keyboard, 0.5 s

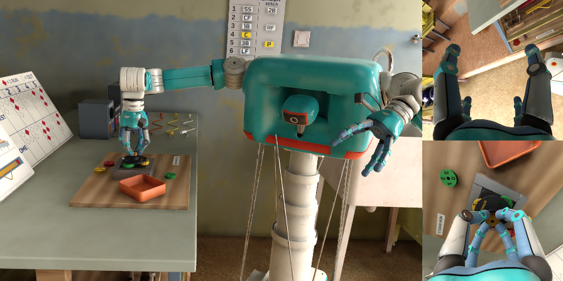R -215 341 1022, 1 100 0, -95 1 32, 18, tips 0 -16 123, 16 0 122, 0 16 123, -16 0 123. L 348 247 792, -70 68 -21, -36 -9 93, 126, tips 0 73 123, 73 0 123, 0 -73 123, -73 0 123. Base. Camera 431, 1 28 96, 100 -5 0

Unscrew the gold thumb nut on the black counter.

R> f1 s1 q55 x15 thumb 0 -3 2 index 5 0 4 middle 0 5 4 ring -6 0 4
